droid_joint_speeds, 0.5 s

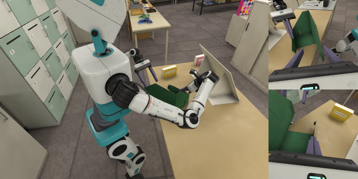R joints 48 29 -39 74 -94 90 -74, 517 -114 76, -11 64 -76, 98 19 2, 1. L joints 23 36 -29 123 79 -80 144, 366 37 130, 3 -74 -67, -100 -3 -1, 90. Torso joints 376. Base. Camera -99 -632 776, 33 69 -65, 85 -51 -11

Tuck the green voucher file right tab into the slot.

[0.00, 0.00, 0.00, 0.00, 0.00, 0.00, 0.00, 1.00, -0.11, -0.13, -0.07, -0.21, -0.43, 0.27, 0.15, 0.30, 0.000, 0.000, 0.000, 0.000]
